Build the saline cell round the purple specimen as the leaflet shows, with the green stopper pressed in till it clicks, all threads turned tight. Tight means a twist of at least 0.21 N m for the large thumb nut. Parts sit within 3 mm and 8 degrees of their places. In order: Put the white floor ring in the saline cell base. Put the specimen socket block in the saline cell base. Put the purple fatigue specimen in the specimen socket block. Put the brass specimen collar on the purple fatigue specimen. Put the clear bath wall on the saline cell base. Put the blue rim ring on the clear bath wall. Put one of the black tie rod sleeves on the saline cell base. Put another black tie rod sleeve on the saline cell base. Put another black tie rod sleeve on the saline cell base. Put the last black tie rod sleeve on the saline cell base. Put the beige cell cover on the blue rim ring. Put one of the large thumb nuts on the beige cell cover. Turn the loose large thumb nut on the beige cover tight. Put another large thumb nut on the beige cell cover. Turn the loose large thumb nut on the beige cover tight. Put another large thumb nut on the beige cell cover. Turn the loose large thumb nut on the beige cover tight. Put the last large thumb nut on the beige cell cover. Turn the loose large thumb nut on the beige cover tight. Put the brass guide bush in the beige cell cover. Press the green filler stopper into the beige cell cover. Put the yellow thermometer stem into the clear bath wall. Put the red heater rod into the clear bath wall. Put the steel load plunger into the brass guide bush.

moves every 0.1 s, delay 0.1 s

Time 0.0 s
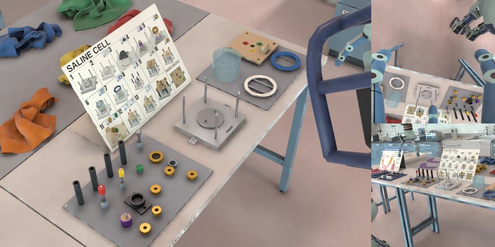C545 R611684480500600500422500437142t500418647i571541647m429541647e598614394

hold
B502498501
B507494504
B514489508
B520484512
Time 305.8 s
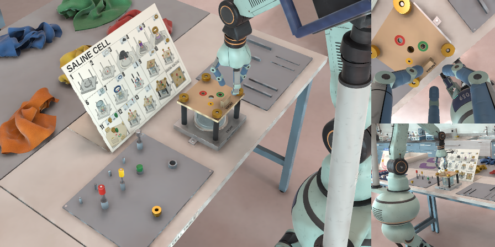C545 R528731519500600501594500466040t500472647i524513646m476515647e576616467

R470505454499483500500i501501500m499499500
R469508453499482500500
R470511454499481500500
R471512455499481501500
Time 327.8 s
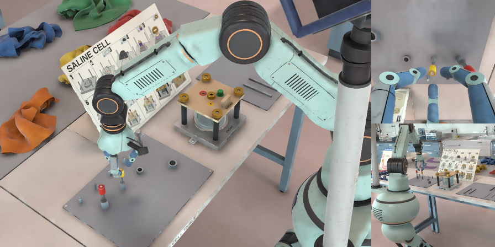C545 R453754464500600500408500460024t500479646i517510645m483510645e527644459

R500512500t500506498i492495497m508495497
R500507500t500497502i504503503m495503503
hold
hold
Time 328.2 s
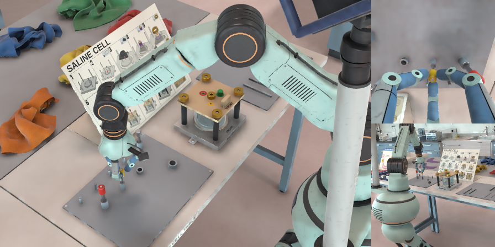C545 R453757464500600500408500460022t500480646i516509646m484509646e526645459

R500500500m497502501
Rt500505500i496497500m504497500
Rm505497500
Rt500506500
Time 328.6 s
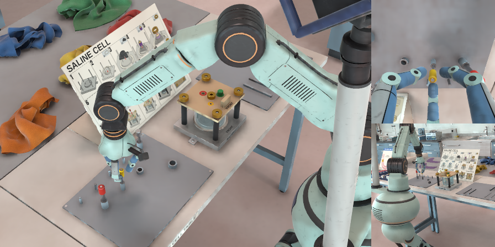C545 R453757464500600500408500460020t500482647i516509647m484509647e526645459

Rt500505500i495497500m505497500
Rt500505500i496498500m505497500
Rt500505500i495498500m505497500
Rt500501499i498499499m502499499
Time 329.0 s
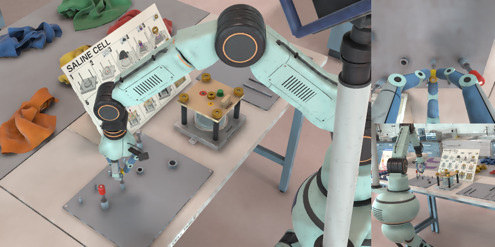C545 R453757464500600500408500460011t500487647i512507648m488507648e526645459

Rt500505497i492496496m508496495
Rt500510494i487492491m514492491
Rt500513493i483490489m517490489
R500499500
R500491500m516491490
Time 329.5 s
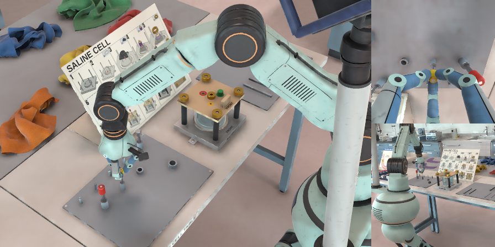C545 R453757464500600500408500460008t500488646i511506646m489506646e526645459

R501481500
R502473502
R505468505
R513468512
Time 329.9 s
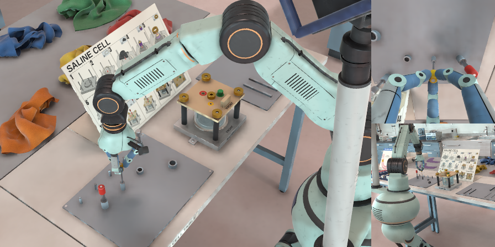C545 R454748464500600500408500460008t500488646i511506646m489506646e531640459

R522472520
R530476529
R535479533
R538482535
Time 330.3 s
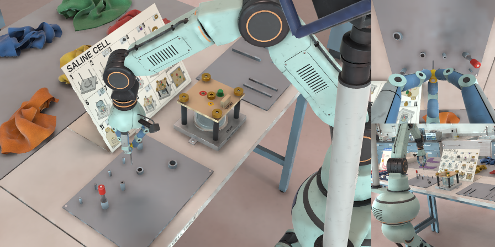C545 R464736474499600500408499460008t500488646i511506646m489506646e543631463

R539485536
R538488536
R538489536
R538490536
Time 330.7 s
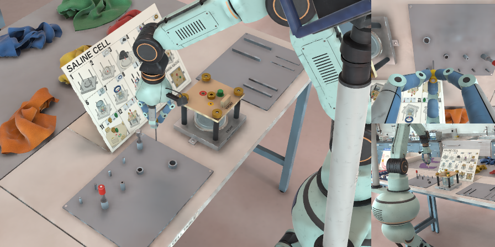C545 R481730490499600500408499460008t500488646i511506646m489506646e556623466

R538490536
R538491536
R538492537
R538494537
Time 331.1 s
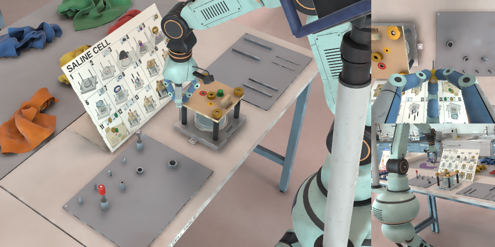C545 R498726505499600500408499460008t500488646i511506646m489506646e566619468

R536496534
R531500529
R525504524
R516508516
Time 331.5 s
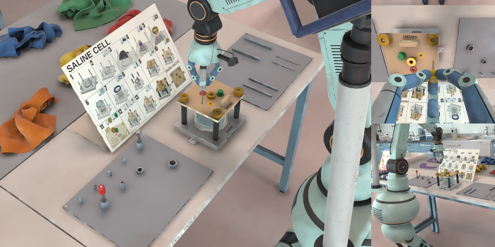C545 R513725519499600500408499460008t500488646i511506646m489506646e571618469

R508511509500500499500
R503508503
hold
hold
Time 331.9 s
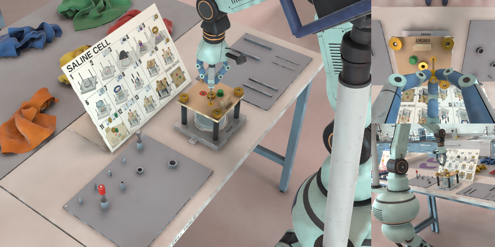C545 R516728523500600499408499460008t500488646i511506646m489506646e570618471

hold
R500501500500500499500
R499504500
R499505500500500499500
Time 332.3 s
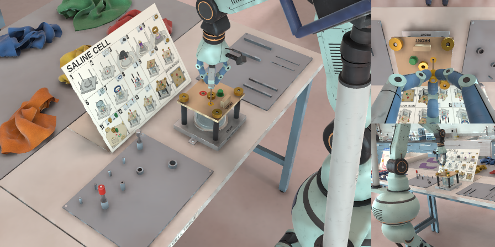C545 R516728522500600500408500460008t500488646i511506646m489506646e570619471

R500505500
R500505500
R500505500
R500504500
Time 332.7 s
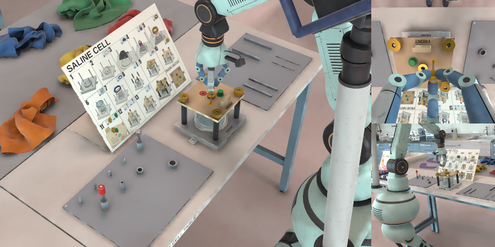C545 R516730522501600500408501460008t500488646i511506646m489506646e569619472

hold
hold
hold
R500509500
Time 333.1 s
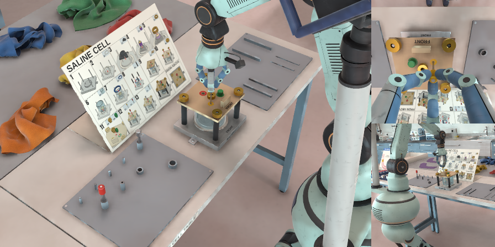C545 R516731522501600500408501460008t500488646i511506646m489506646e568619472

R500519500
R499525500
R500525500
R500520500
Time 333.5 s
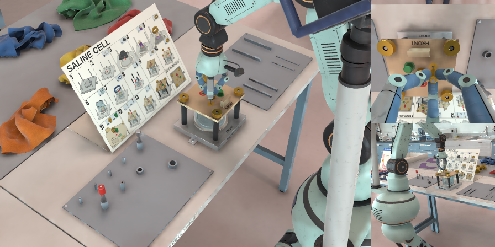C545 R516742522501600499408501460008t500488646i511506646m489506646e564622476

R500512500
R500505500
hold
hold
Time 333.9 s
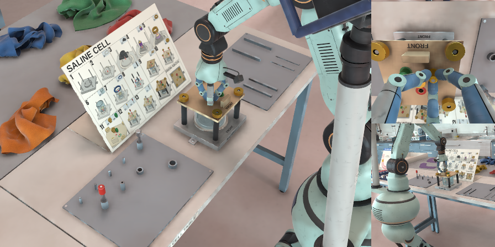C545 R516744522501600500408501460008t500488646i511506646m489506646e563623477

Rt500506498i492496496m509496496
R500499500t500499500i499500500m501500500
Rt500498500i502501500m498501500
R500497500t500496500i503502500m496502500
R500490500t500490499i509505499m491505499
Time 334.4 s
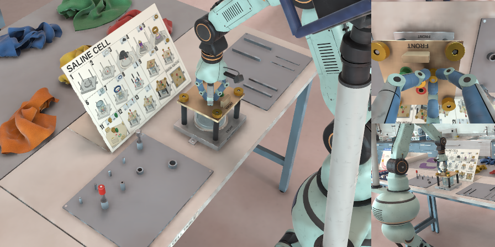C545 R516744522501600500408501460013t500485646i513507646m487507647e563623477

R500482499t500490500i509506500m491505500
R497478497t500493500i507504500m494504500
R493478493
R485484485
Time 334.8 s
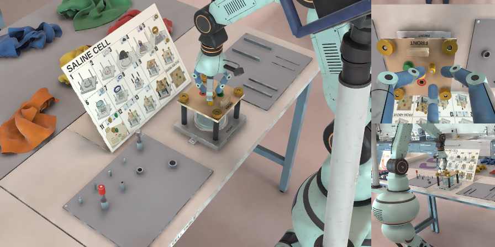C545 R515735521501600500408501460032t500476646i521512646m479512647e567620473

R477490477
R470494470
R466497466
R464499464
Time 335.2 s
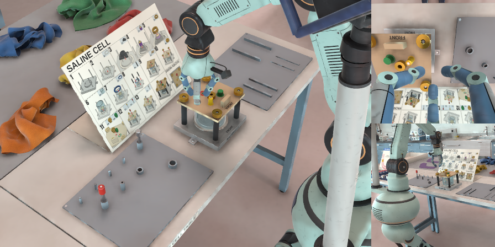C545 R503732509502600500408501460032t500476646i521512646m479512647e564620470

R463500463
R462501462
R463502462
R463503463
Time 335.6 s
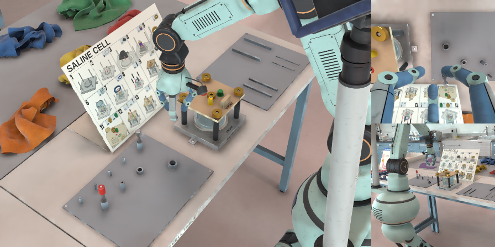C545 R486732493502600500408502460032t500476646i521512646m479512647e556623467

R463503464
R463503463500500502500
R463504464
R463505462
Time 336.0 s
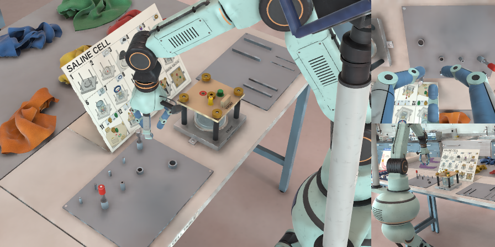C545 R470733477501600501408501460032t500476646i521512646m479512647e545629463

R463506462
R463507463
R464509464
R465512466
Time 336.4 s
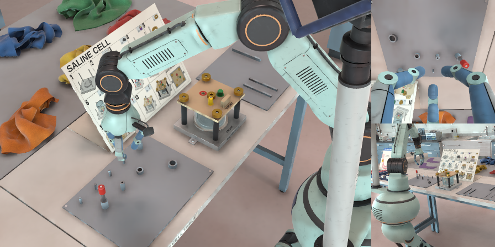C545 R454737460501600501408501460032t500476646i521512646m479512647e533638457

R468515469
R475519475
R482521482
R491520491
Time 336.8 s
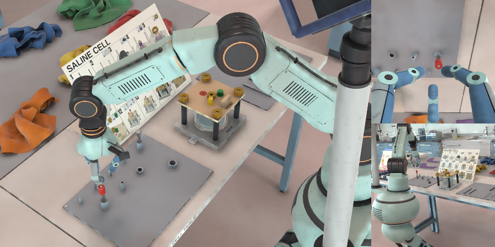C545 R442745449501600500408501460032t500476646i521512646m479512647e523648452

R497517497
R500510500
R500503501
hold
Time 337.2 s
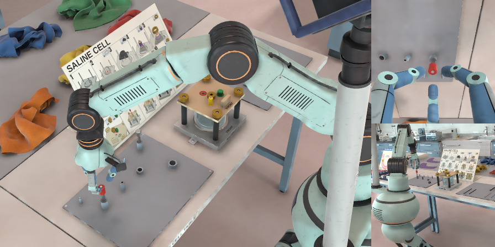C545 R442749449500600500408500460032t500476646i521512646m479512647e521650451

hold
R500508500
R501516500
R501518500
